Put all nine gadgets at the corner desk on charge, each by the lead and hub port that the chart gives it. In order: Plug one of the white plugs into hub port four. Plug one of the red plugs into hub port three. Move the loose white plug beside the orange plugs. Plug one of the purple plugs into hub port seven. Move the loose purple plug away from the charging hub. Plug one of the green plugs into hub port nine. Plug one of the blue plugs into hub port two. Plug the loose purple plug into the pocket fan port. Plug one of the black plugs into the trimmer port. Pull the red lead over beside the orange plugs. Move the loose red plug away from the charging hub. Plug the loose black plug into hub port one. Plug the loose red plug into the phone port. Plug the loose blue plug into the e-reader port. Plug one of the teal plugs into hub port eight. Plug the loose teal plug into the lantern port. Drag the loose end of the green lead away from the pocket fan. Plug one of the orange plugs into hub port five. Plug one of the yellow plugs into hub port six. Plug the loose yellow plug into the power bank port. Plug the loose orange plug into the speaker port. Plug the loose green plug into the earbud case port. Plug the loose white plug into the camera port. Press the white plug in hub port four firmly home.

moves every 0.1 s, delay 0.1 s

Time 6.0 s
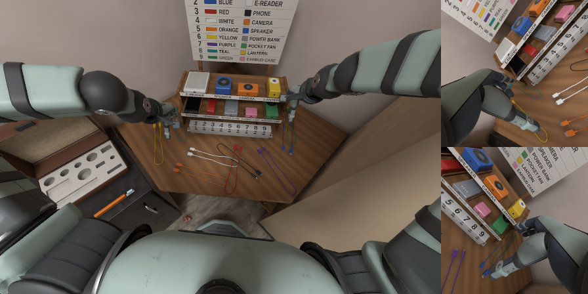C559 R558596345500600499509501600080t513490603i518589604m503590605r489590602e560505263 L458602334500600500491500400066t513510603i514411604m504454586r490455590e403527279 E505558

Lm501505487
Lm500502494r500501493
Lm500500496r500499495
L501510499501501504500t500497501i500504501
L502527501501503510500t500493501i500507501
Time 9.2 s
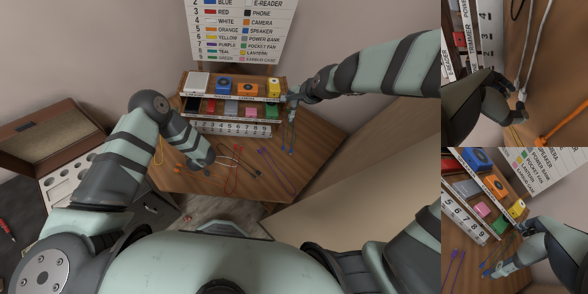C559 R557597345499600499509501600080t513490603i518589604m503590605r489590602e559505263 L462667341445582516473500404014t514479590i514442592m505463562r491466556e458567313 E505558

Re500502502 L497502494e499503500
L497499491
L497500490
L498502491
L498502494
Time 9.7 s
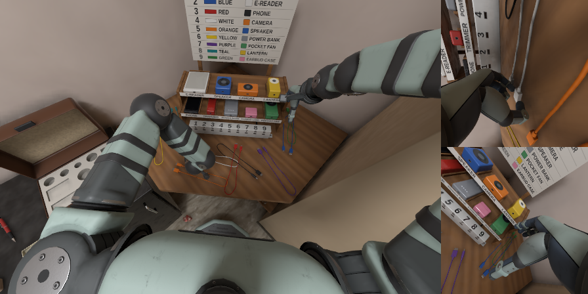C559 R557596345499600499509501600080t513490603i518589604m503590605r489590602e559505263 L461668338445582516473500404014t514479590i514442592m505463562r491466556e458569313 E505558

L499503497t501498500
Lt501495500
hold
hold
hold
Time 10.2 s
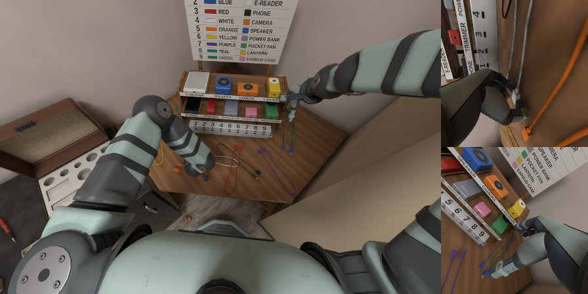C559 R557596345499600499509501600080t513490603i518589604m503590605r489590602e560505263 L461669337445582516473500404011t514476591i514442592m505463562r491466556e459570313 E505558

Lt500499500
Lt500499500
Lt500498500
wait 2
Lt500499500
Lt500499500
hold
Lt500499500
Lt500503499i500502499
Lt500501499i501504499m500500499r500500498
Li500503499m500500497
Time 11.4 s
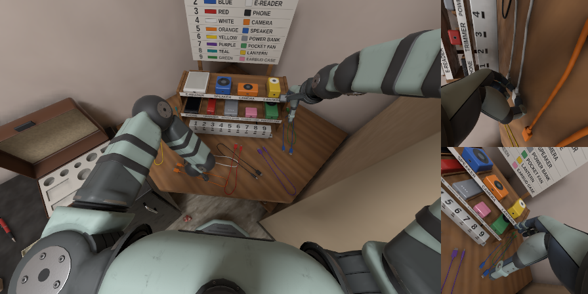C559 R557596345499600499509501600080t513490603i518589604m503590605r489590602e559505263 L461669337445582516473500404007t515472590i514442592m505463562r491466556e459570313 E505558

Lr500500497
Lt500501501i500501501m500500501r500500501
Lt500498501i501504501
hold
L500499499t500497500i500503500
L499494498t500500499i500503499
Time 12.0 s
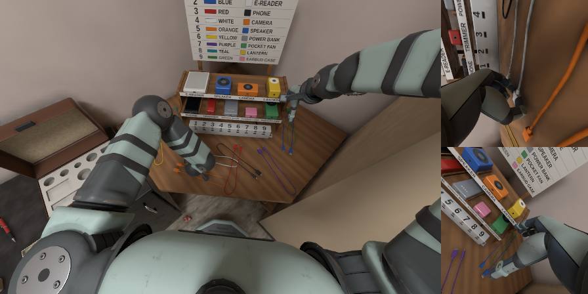C559 R557596345499600499509501600080t513490603i518589604m503590605r489590602e559505263 L461669337445582516473500404005t515473591i515447592m505463562r491466555e459570313 E505558

L499487498t501494496i501507495m500500498r500500498e506484498
L499476499t501491494i502511493m500500497e506474497
L501472499500502500500t501494497i501506497r500500498e502470496
L507477500500508500500t500493497m500500497r500500498e496476497
L513486501500514500500i501506498m500500497r500500498
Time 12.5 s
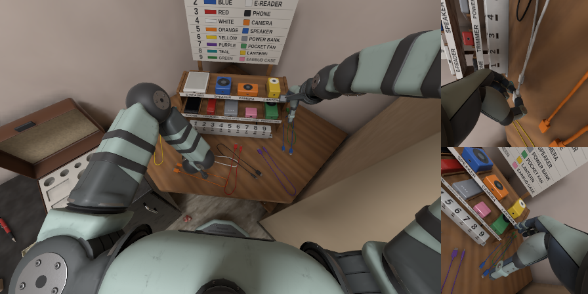C559 R557596345499600499509501600080t513490603i518589604m503590605r489590602e559505263 L461660337445582517470500405005t515473590i515448591m505463559r491466553e460560312 E505558

L519490503500519500500r500500498
L521492504500522500500m500500497r500500498
L523492504500523499500
L523494503499523499500t501493497i501508497m500500498r500499498
L523495504500523500500m500500498r500499498
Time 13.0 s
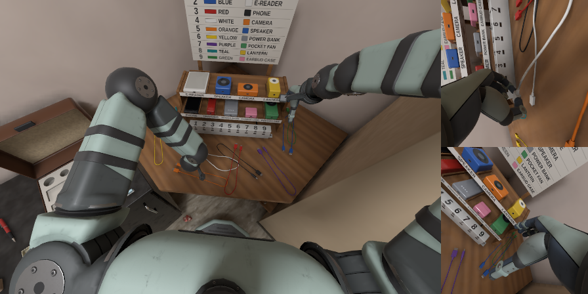C559 R557596345499600499509501600080t513490603i518589604m503590605r489590602e559505263 L473655340455582536438500422004t514472590i515448592m505463555r491466550e456551311 E505558

L524496504500524500500t502491496i502509495m500499498r500499498
L524496505500524499500t502489495i502510494r500499498
L524496506500523499500t502488494i503512493
L524496507499523499500t501486493i502513493
L525496508499524499500t501488494i502511494r500499499
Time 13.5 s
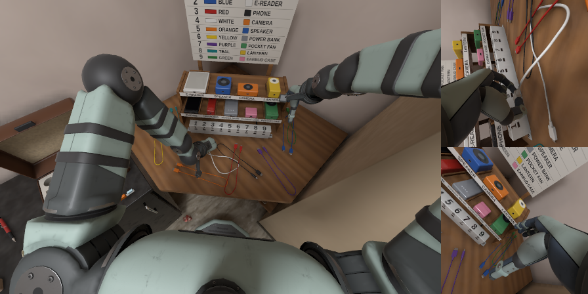C559 R557596345499600499509501600080t513490603i518589604m503590605r489590602e560505263 L485653344473582551411499454005t515472590i517448592m505462553r491464547e452545309 E505558

L524497508500524499500t501489495i500510495
L523498508500524499500t501491495i502509495m500500499
L522500509500524499500t501489494i501510494
L520502511500522499500t501491495i501509495
L519504512500517499500t501489495i502510495
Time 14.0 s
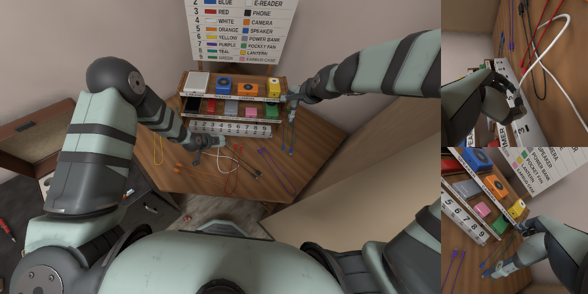C559 R557596345499600499509501600080t513490603i518589604m503590605r489590602e560505263 L498652349497582557400500495005t515473590i515448592m505462552r491463547e452546309 E505558

L516504512500510500500t501491495i502509495
L510503507500505500500t501492496i501507496
Lt501493497i501506497
hold
hold
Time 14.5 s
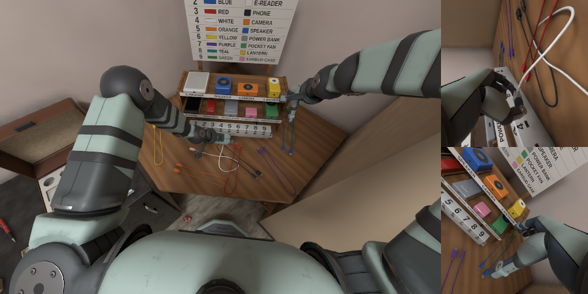C559 R557596345499600499509501600080t513490603i518589604m503590605r489590602e559505262 L504654353505582557400500509005t515473590i515448592m505462552r491463547e454551311 E505558

hold
L499500501
L496506510501500499500
L492512519502501499500
L490515524502502498500
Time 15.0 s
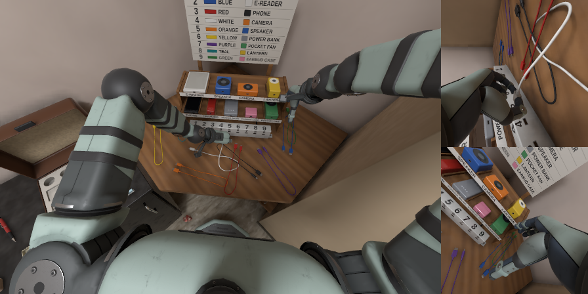C559 R557596345499600499509501600080t513490603i518589604m503590605r489590602e559505263 L503656356506582557400500509005t515473590i515448592m505462552r491463547e453552311 E505558

L491514524502502498500
L494509517i501507496
L498502510i501506497
L501498504501500500500
L501499500
